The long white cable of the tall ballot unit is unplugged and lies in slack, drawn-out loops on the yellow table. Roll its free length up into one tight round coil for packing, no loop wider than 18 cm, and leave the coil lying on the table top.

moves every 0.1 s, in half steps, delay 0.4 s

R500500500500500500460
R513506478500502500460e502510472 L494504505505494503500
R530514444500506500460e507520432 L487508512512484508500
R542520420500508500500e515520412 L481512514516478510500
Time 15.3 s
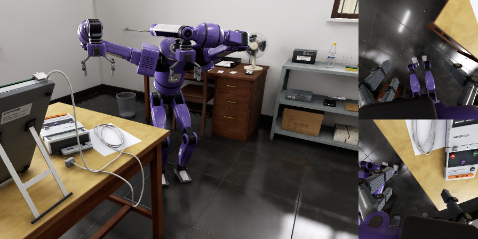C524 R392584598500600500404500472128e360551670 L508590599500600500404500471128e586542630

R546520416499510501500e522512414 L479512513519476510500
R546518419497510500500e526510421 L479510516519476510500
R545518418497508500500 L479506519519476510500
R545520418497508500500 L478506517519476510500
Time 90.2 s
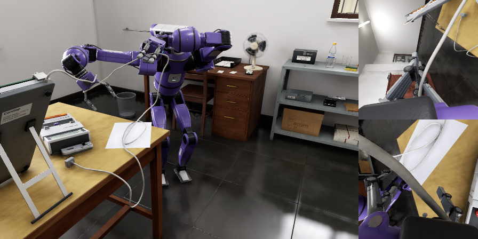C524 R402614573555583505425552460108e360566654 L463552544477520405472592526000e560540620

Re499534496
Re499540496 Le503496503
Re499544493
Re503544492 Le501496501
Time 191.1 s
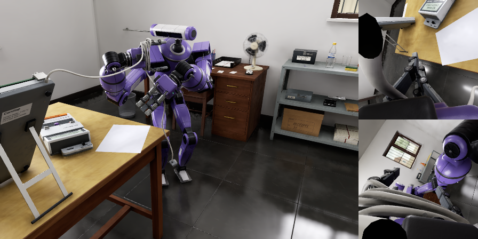C524 R481552566588496547514597481103e414613597 L464598512431556454496560580000e534598612

hold
hold
hold
hold
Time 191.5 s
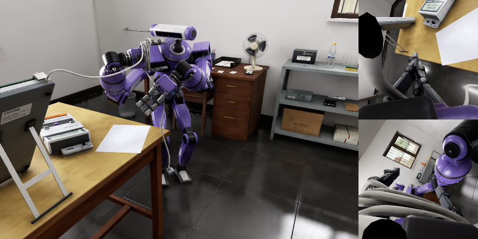C524 R481552566588496547514597481103e414613597 L464598512431556454496560580000e534598612

hold
hold
hold
hold
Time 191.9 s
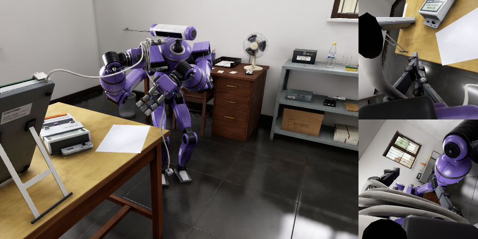C524 R481552566588496547514597481103e414613597 L464598512431556454496560580000e534598612

hold
hold
hold
hold
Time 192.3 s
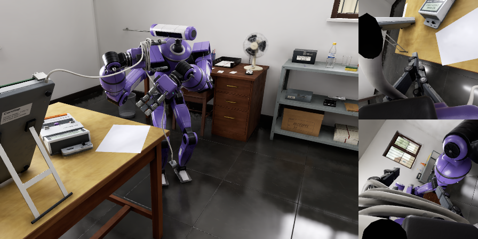C524 R481552566588496547514597481103e414613597 L464598512431556454496560580000e534598612

hold
hold
hold
hold
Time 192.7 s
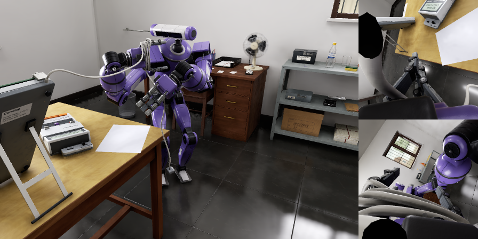C524 R481552566588496547514597481103e414613597 L464598512431556454496560580000e534598612

hold
hold
hold
hold
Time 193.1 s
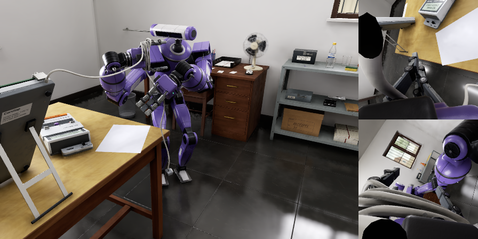C524 R481552566588496547514597481103e414613597 L464598512431556454496560580000e534598612

hold
hold
hold
hold
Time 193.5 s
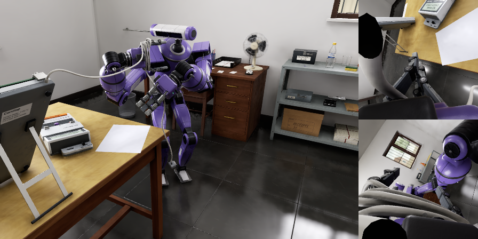C524 R481552566588496547514597481103e414613597 L464598512431556454496560580000e534598612

hold
hold
hold
hold
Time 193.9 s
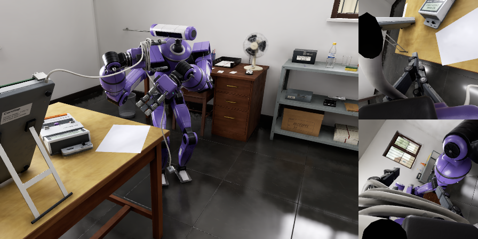C524 R481552566588496547514597481103e414613597 L464598512431556454496560580000e534598612

hold
hold
hold
hold
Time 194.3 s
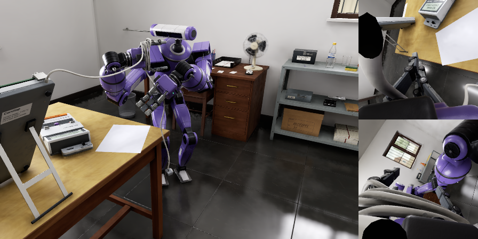C524 R481552566588496547514597481103e414613597 L464598512431556454496560580000e534598612

hold
hold
hold
hold
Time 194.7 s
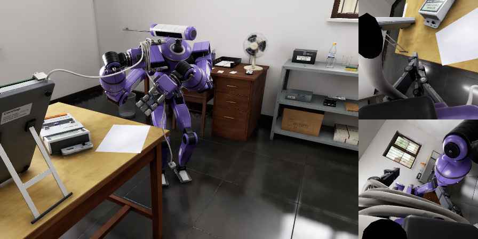C524 R481552566588496547514597481103e414613597 L464598512431556454496560580000e534598612

hold
hold
hold
hold
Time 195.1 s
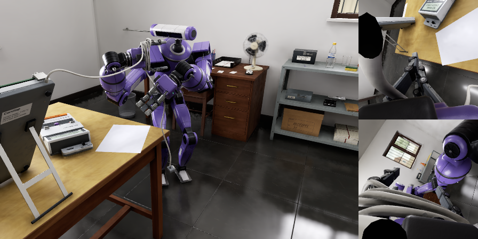C524 R481552566588496547514597481103e414613597 L464598512431556454496560580000e534598612

hold
hold
hold
hold
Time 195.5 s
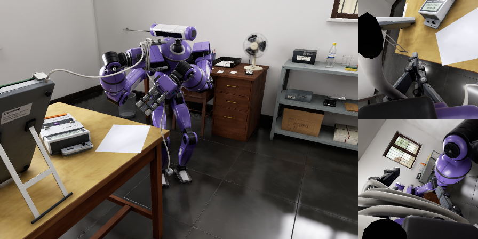C524 R481552566588496547514597481103e414613597 L464598512431556454496560580000e534598612

hold
hold
hold
hold
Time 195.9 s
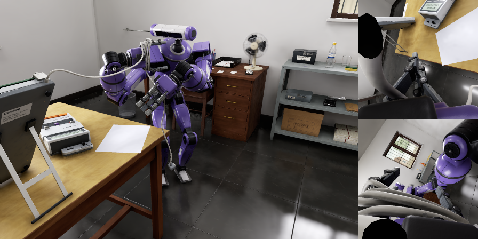C524 R481552566588496547514597481103e414613597 L464598512431556454496560580000e534598612

hold
hold
hold
hold
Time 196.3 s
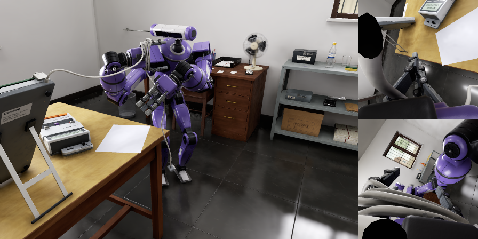C524 R481552566588496547514597481103e414613597 L464598512431556454496560580000e534598612

hold
hold
hold
hold
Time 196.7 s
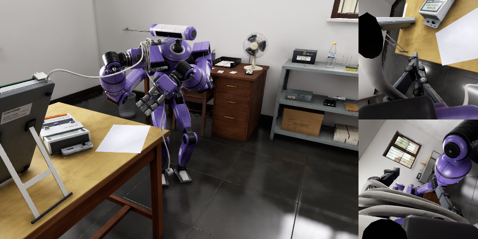C524 R481552566588496547514597481103e414613597 L464598512431556454496560580000e534598612

hold
hold
hold
hold
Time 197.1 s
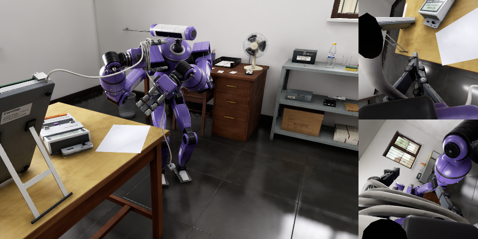C524 R481552566588496547514597481103e414613597 L464598512431556454496560580000e534598612

hold
hold
hold
hold
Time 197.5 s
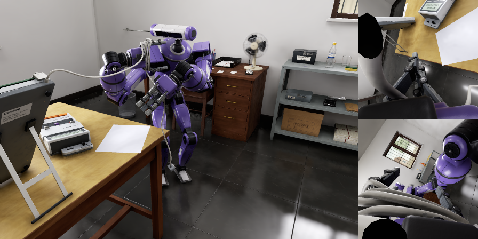C524 R481552566588496547514597481103e414613597 L464598512431556454496560580000e534598612

hold
hold
hold
hold
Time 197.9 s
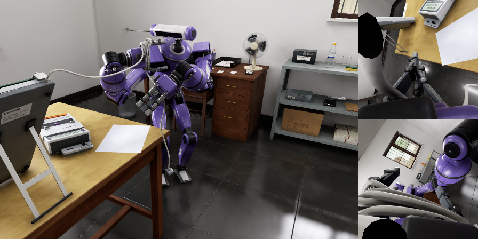C524 R481552566588496547514597481103e414613597 L464598512431556454496560580000e534598612

hold
hold
hold
hold
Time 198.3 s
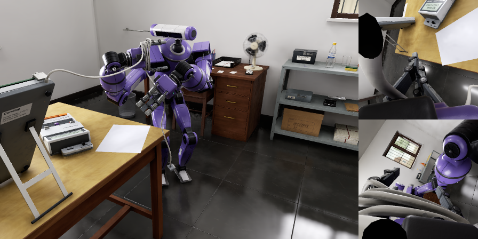C524 R481552566588496547514597481103e414613597 L464598512431556454496560580000e534598612

hold
hold
hold
hold
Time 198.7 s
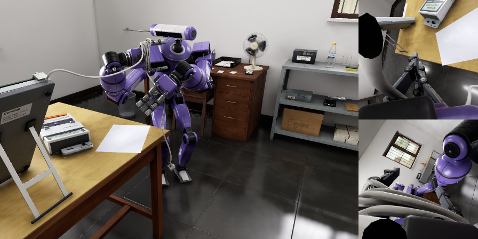C524 R481552566588496547514597481103e414613597 L464598512431556454496560580000e534598612

hold
hold
hold
hold
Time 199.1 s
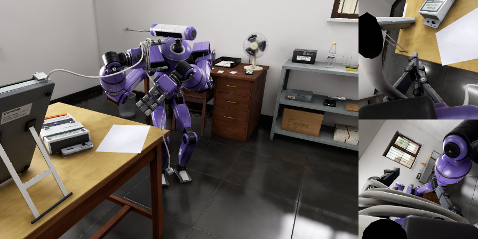C524 R481552566588496547514597481103e414613597 L464598512431556454496560580000e534598612

hold
hold
hold
hold
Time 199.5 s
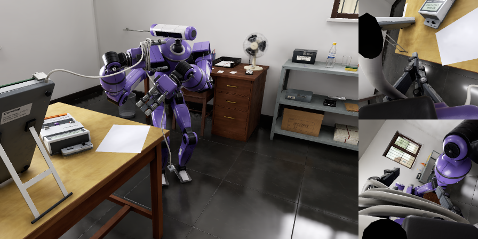C524 R481552566588496547514597481103e414613597 L464598512431556454496560580000e534598612

hold
hold
hold
hold
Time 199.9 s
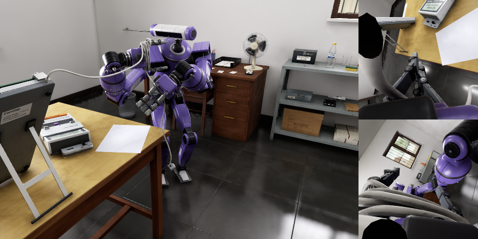C524 R481552566588496547514597481103e414613597 L464598512431556454496560580000e534598612

hold
hold
hold
hold
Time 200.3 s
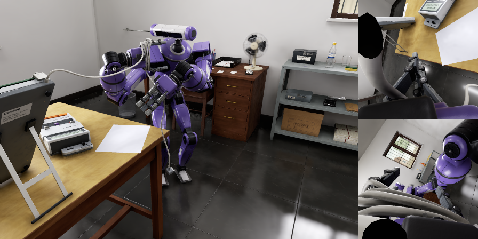C524 R481552566588496547514597481103e414613597 L464598512431556454496560580000e534598612

hold
hold
hold
hold
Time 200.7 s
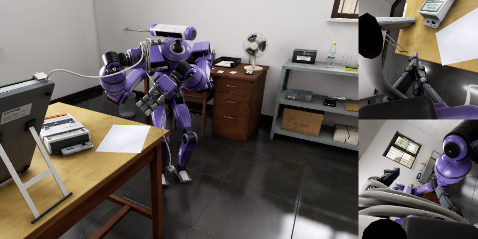C524 R481552566588496547514597481103e414613597 L464598512431556454496560580000e534598612

hold
hold
hold
hold
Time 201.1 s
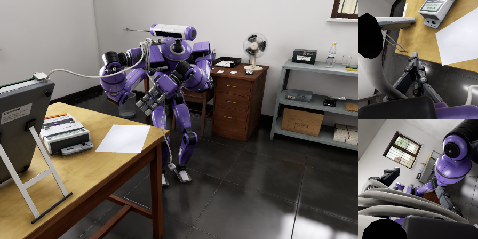C524 R481552566588496547514597481103e414613597 L464598512431556454496560580000e534598612

hold
hold
hold
hold
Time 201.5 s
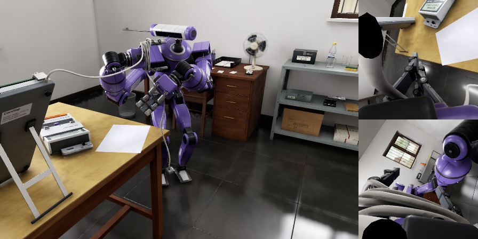C524 R481552566588496547514597481103e414613597 L464598512431556454496560580000e534598612

hold
hold
hold
hold
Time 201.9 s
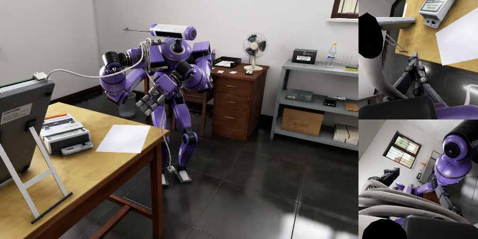C524 R481552566588496547514597481103e414613597 L464598512431556454496560580000e534598612

hold
hold
hold
hold
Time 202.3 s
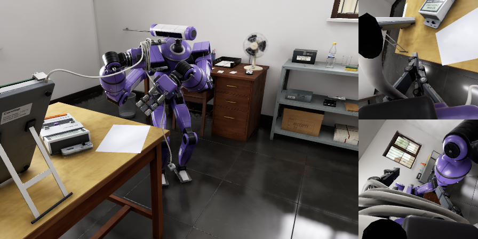C524 R481552566588496547514597481103e414613597 L464598512431556454496560580000e534598612

hold
hold
hold
hold
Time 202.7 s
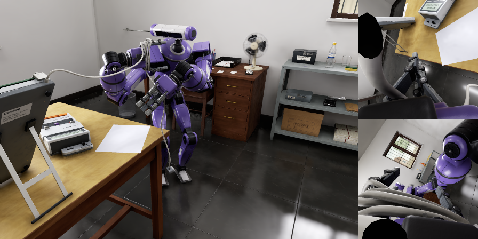C524 R481552566588496547514597481103e414613597 L464598512431556454496560580000e534598612

hold
hold
hold
hold
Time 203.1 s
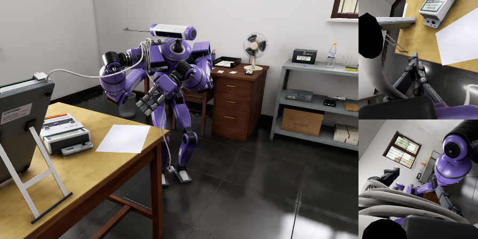C524 R481552566588496547514597481103e414613597 L464598512431556454496560580000e534598612

hold
hold
hold
hold
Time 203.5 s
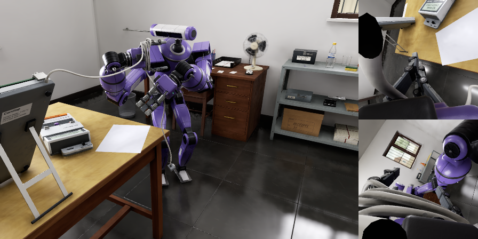C524 R481552566588496547514597481103e414613597 L464598512431556454496560580000e534598612

hold
hold
hold
hold
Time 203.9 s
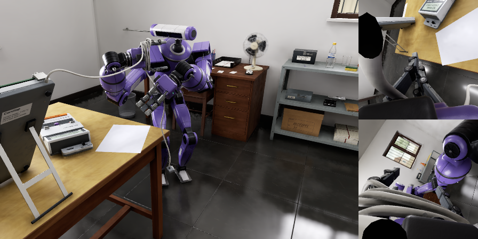C524 R481552566588496547514597481103e414613597 L464598512431556454496560580000e534598612

hold
hold
hold
hold
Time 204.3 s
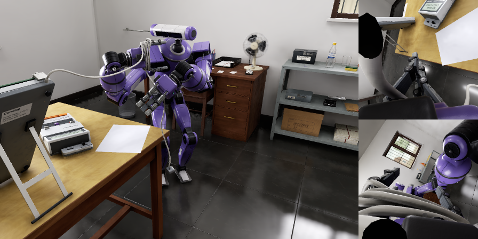C524 R481552566588496547514597481103e414613597 L464598512431556454496560580000e534598612

hold
hold
hold
hold
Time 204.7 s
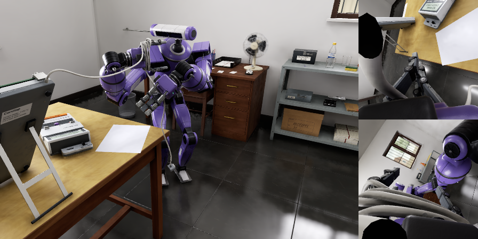C524 R481552566588496547514597481103e414613597 L464598512431556454496560580000e534598612

hold
hold
hold
hold
